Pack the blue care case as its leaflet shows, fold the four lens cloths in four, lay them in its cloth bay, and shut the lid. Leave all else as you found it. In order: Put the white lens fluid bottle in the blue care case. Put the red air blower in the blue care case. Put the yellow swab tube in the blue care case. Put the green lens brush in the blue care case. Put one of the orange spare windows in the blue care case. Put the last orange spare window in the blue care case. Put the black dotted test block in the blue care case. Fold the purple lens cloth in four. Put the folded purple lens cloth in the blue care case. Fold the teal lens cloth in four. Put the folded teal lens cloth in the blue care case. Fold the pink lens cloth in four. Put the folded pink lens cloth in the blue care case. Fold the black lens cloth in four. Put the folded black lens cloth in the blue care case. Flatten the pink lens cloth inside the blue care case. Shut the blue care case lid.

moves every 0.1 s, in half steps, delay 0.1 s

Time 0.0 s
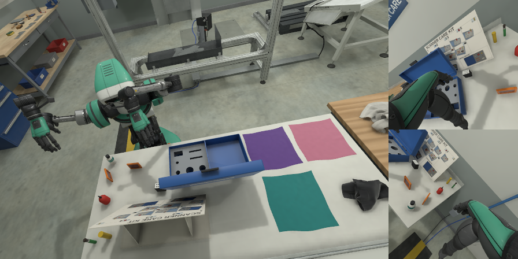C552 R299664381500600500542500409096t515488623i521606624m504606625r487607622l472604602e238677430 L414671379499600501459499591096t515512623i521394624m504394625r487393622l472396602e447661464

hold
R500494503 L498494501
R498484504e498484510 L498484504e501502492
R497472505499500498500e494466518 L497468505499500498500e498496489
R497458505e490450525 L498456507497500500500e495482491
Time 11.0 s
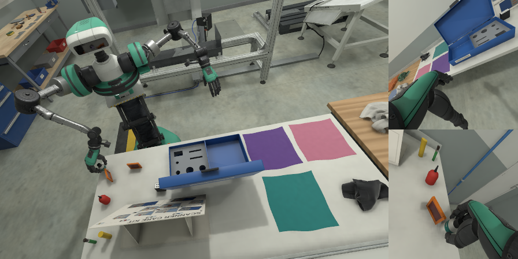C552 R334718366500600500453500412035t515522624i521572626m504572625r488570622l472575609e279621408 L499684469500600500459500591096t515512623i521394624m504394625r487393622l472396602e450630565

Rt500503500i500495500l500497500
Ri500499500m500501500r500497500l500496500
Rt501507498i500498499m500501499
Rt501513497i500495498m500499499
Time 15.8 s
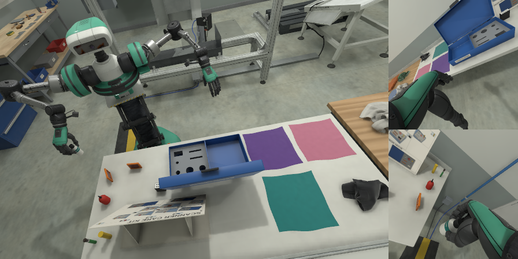C552 R311682379501600500501499400028t515526624i521568626m504569625r488563622l473564609e231628440 L499684469500600500459500591096t515512623i521394624m504394625r487393622l472396602e450630565

R479508515501480502500t500503499i500497499e477512538
R470508523501474502500m500499499
R461508525500472500500
R468506527499472498500t501507499m500499500
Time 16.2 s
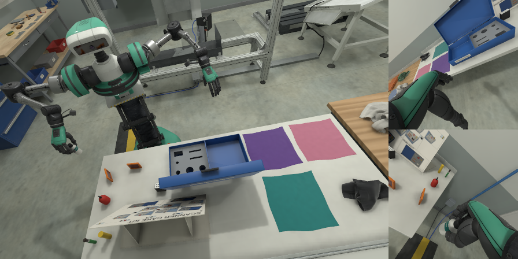C552 R305684382500600500516500401029t515525624i521568625m504569625r488563622l473564609e228622452 L499684469500600500459500591096t515512623i521394624m504394625r487393622l472396602e450630565

R492506528499476498500t501511498i499495499m500497500
R519506526500484500500t501512498i499494499
R545506525501492502500t501510498m501496499
R566504525501494502500t501507499i500494499
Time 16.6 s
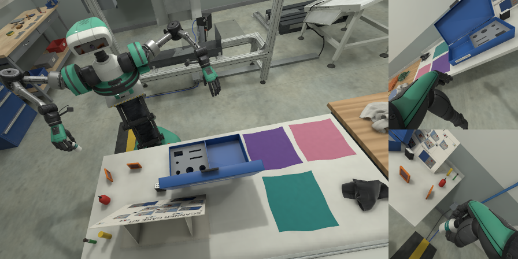C552 R306686388500600499531499405027t515527624i521569626m504569626r488563622l473564609e227619455 L499684470500600500459500591096t515512623i521394624m504394625r487393622l472396602e450630565

R572502522500494500500t500505499i500495499m501497499
R564502519502496499500t500504499i500496499m500498499e503622424
R553500515502498499500t500503499i500497499
R551500514502498499500t500502499i500498499m500499499
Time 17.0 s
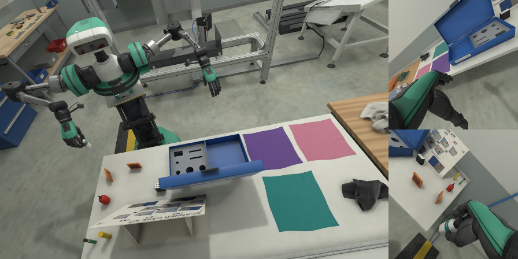C552 R319686392500600500534500406028t515525625i521568626m504569625r488563622l473564609e229642440 L499684469500600500459500591096t515512623i521394624m504394625r487393622l472396602e450630565

R562504520503496500500i500498500
R577504528501494502500t500506499i500497500
R586500532498494501500t501511498i500495499m500498500
R586500532498494501500t501512498i499494499m500497500
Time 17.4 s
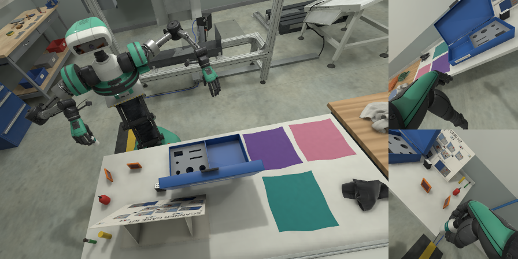C552 R331686396500600501537500407028t515525624i521568626m504569625r488563622l473564609e245671426 L499684469500600500459500591096t515512623i521394624m504394625r487393622l472396602e450630565

R584500530500494500500t501509498m500496499e594536443
R583500529500494500500t501507499i499495499
R582500527500494500500t500504499i500495499m500497499
R582498527500494500500t500503499i500496499m500498499
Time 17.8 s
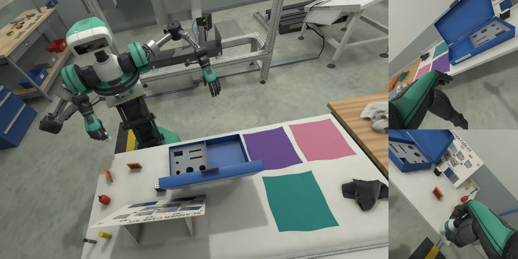C552 R349686402500600500540500408027t516526624i521568626m504569625r488563622l473564609e265677416 L499684469500600500459500591096t515512623i521394624m504394625r487393622l472396602e450630565

R580500526500494500500t500503499i500497499
R580500526499494498500t500503500m500499500e588512482
R582502527499494498500t500505499e587510488
R582502527500494500500t500508499i500497500m500498500e586504492
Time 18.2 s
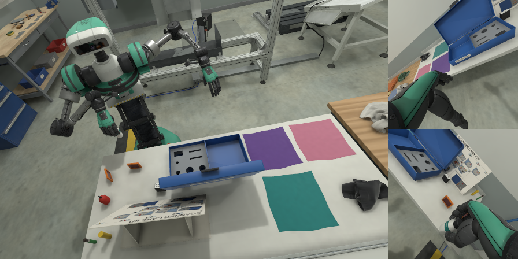C552 R365686408500600500544500410029t515525625i521568625m504569625r488563622l473564609e284680412 L499684469500600500459500591096t515512623i521394624m504394625r487393622l472396602e450630565

R580500526500494500500t500506498
R580498526500494497500t500505499i500497499e573480490
R579500527500494497500t500503499m501498499e564462485
R579498527499494498500t500503500e562448483
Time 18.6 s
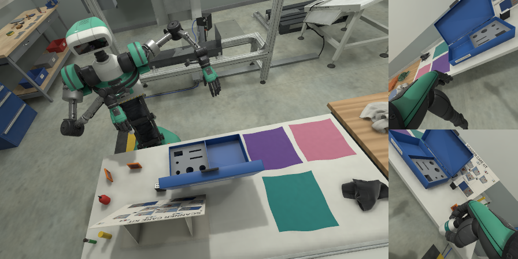C552 R382687413500600500548500412028t515526624i521568626m504569626r488563622l473564609e299676409 L499684469500600500459500591096t515512623i521394624m504394625r487393622l472396602e450630565

R576498524499494498500t500504499e558444487
R572500522t501508498i499496499e556444491
R564498522502496499500t501509498e549450495
R555498518502496499500t501509498i500495499m500497499e541456499
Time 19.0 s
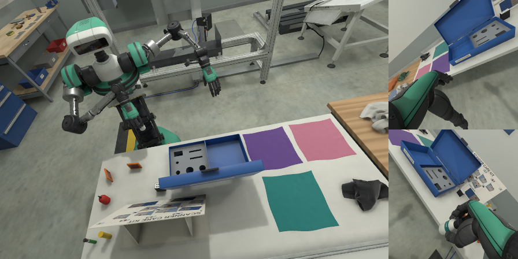C552 R397687419500600499551500414028t515526624i521568625m504569625r488563622l473564609e311664408 L499684469500600500459500591096t515512623i521394624m504394625r487393622l472396602e450630565

R546498513t501510498i500494499e533460501
R535498510499498498500e527462501
R526498509e518470500
R518500506t500509498e514480501
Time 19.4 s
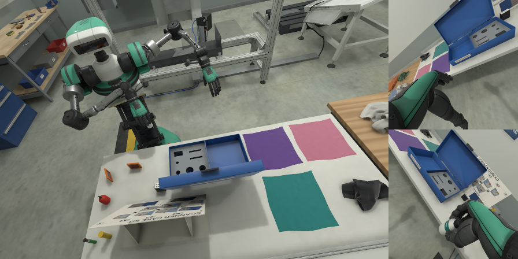C552 R406687421500600499552499415027t515526624i521568626m504569625r488563622l473564609e317657408 L499684469500600500459500591096t515512623i521394624m504394625r487393622l472396602e450630565

R508498503
Rt500507499i499495499
hold
hold
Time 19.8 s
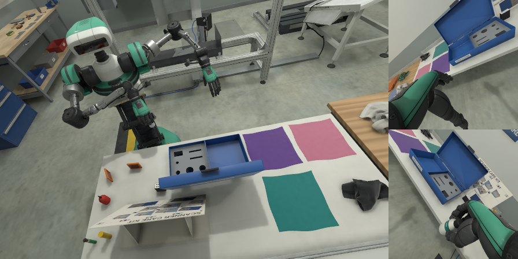C552 R408687422500600500553499415028t515526624i521568626m504569625r488563622l473564609e318656408 L499684469500600500459500591096t515512623i521394624m504394625r487393622l472396602e450630565

Rt501506499i500496499m500498499 B501501500
Rt501505499i500497499 B504504497
Rt500504499 B509510493
B516517489
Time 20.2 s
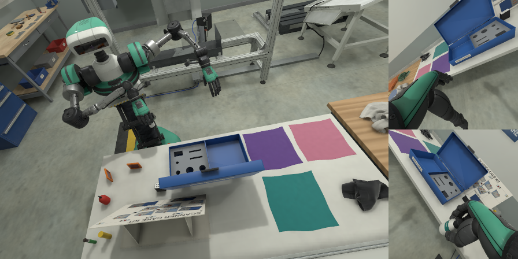C552 R408687422501600499552499415028t516526624i521568625m504569625r488563622l473564609e319656407 L499684468500600500459500591096t515512623i521394624m504394625r487393622l472396602e453630564

Rt500506499 L506504498500500500500 B523524486
Rt500508498i500496499 B529530482
Rt501510498i500495499m500497499 B533536478
B537540475
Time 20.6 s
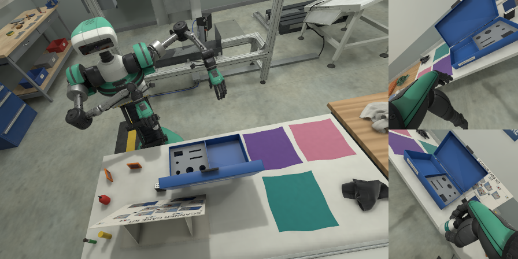C552 R418687414501600499548499412028t515526624i521568625m504569625r488563622l473564609e329656403 L511684456501600500463500593096t515512623i521394624m504394625r487393622l472396602e470630553

B541543473
Rt500508498 B544545472
B546547470
B546548470
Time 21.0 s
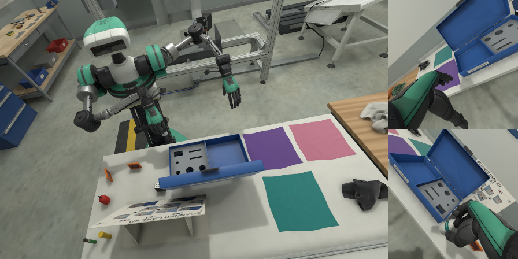C552 R434687400501600499541499409027t515526624i521568625m504569625r488563622l473564609e345656395 L530684435501600500470500596096t515512623i521394624m504394625r487393622l472396602e497630533

B546548470
R500498500 B545546471
B543544472
B540541474
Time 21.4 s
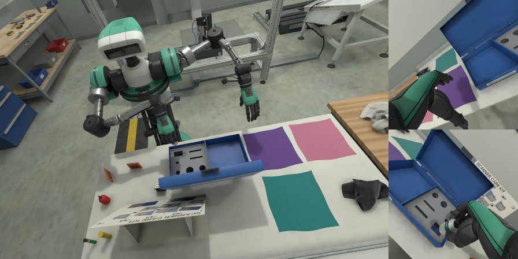C552 R450687382500600499533499406027t515526624i521568625m504569625r488563622l473564609e360656386 L549684409500600500479500598096t515512623i521394624m504394625r487393622l472396602e524630511

B535537477
B531533480
B525527483
B520521486
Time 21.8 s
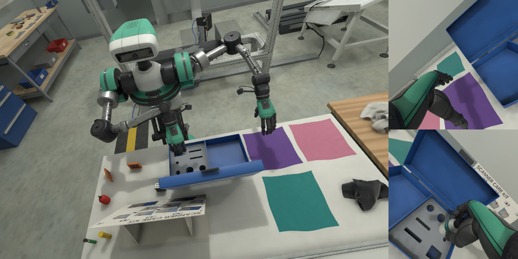C552 R461687368500600500527500404027t515526624i521568625m504569625r488563622l473564609e371656378 L562684389500600500485500599096t515512623i521394624m504394625r487393622l472396602e542630493

B513514491
B507508495
hold
hold
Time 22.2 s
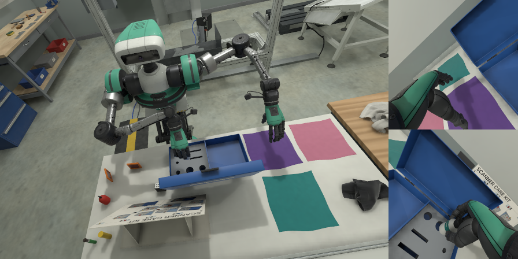C552 R464687363500600500525500403027t515526624i521568625m504569625r488563622l473564609e374656376 L565685381500600500487500599096t515512623i521394624m504394625r487393622l472396602e547630488

hold
hold
hold
R513504494e507486499
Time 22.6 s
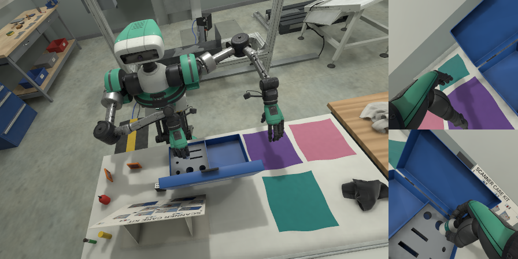C552 R464687364500600499525499403027t515526624i521568625m504569625r488563622l473564609e374656376 L565684382501600500487500599096t515512623i521394624m504394625r487393622l472396602e546630488

R523510490e517476498
R534514487498500501500e530480501
R542520485
R550522481498500501500
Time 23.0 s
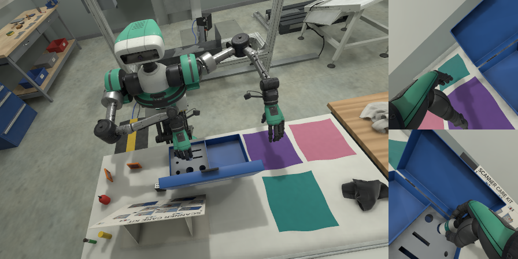C552 R469689361500600499525499403027t515526624i521568625m504569625r488563622l473564609e379652377 L565684382501600500487500599096t515512623i521394624m504394625r487393622l472396602e547630488

R551526480
R545530482498500501500
R537534484e535500507
R523536490e522492505
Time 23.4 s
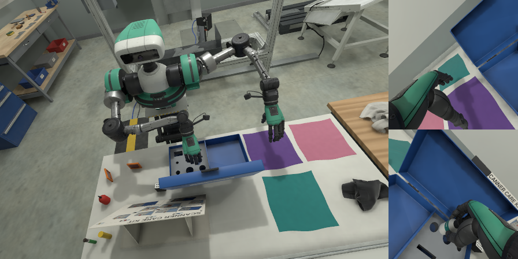C552 R479695358498600499525499403027t515526624i521568625m504569625r488563622l473564609e388653378 L565684382501600500487500599096t515512623i521394624m504394625r487393622l472396602e547630488

R510538494e510498502
R503536497
R500536500500500500500
R500524500
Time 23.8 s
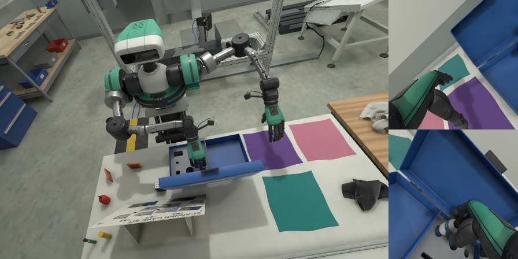C552 R482703356498600499525499403027t515526624i521568625m504569625r488563622l473564609e390654379 L565684382501600500487500599096t515512623i521394624m504394625r487393622l472396602e547630488

R498518501
hold
hold
hold
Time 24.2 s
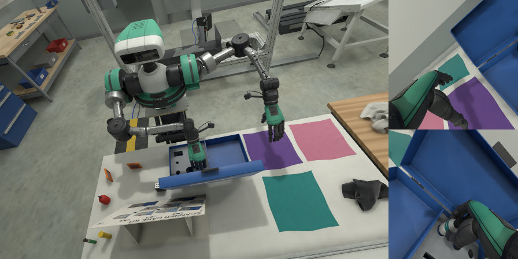C552 R481706357498600499525499403027t515526624i521568625m504569625r488563622l473564609e390655379 L565684382501600500487500599096t515512623i521394624m504394625r487393622l472396602e547630488

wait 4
R498500501
R500502503502500499500
hold
R500504500
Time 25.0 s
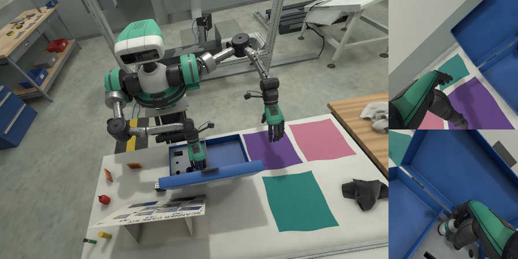C552 R482707357499600499525500403027t515526624i521568625m504569625r488563622l473564609e389655379 L565684382501600500487500599096t515512623i521394624m504394625r487393622l472396602e547630488

R500504500
R498506501
R498508501
R498510501
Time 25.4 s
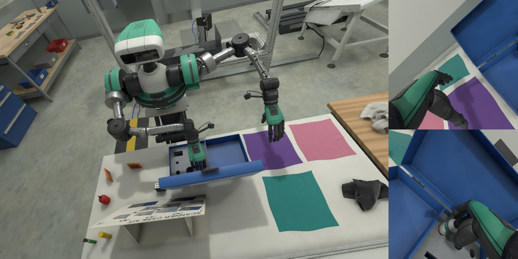C552 R481708357499600499525500403027t515526624i521568625m504569625r488563622l473564609e389656379 L565684382501600500487500599096t515512623i521394624m504394625r487393622l472396602e547630488

R500512500
R500512500
R500514500
R500514500
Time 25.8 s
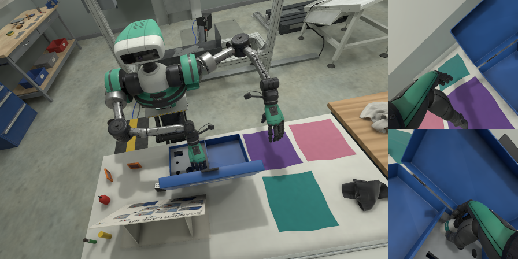C552 R481711357499600500525500403027t515526624i521568625m504569625r488563622l473564609e390657379 L565684382501600500487500599096t515512623i521394624m504394625r487393622l472396602e547630488

R500516500
R498516501
R498514501
R498512501
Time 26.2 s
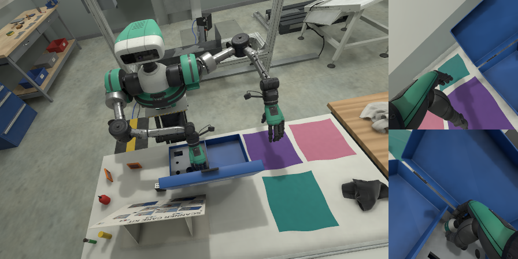C552 R481714357499600499525500403027t515526624i521568625m504569625r488563622l473564609e390658379 L565684382501600500487500599096t515512623i521394624m504394625r487393622l472396602e547630488

R500508500
R500506500
hold
hold
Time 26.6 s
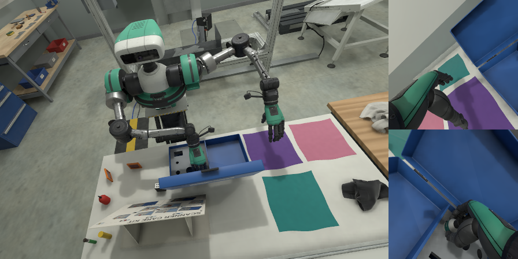C552 R481716357499600500525500403027t515526624i521568625m504569625r488563622l473564609e390659380 L565684382501600500487500599096t515512623i521394624m504394625r487393622l472396602e547630488

hold
Rt500505499i500497500m500498500
Rt500501500i500499500m500499500
Rt500499500i500501500m500501500r500501500l500501500
Rt500498500i500502500m500502500r500502500l500502500
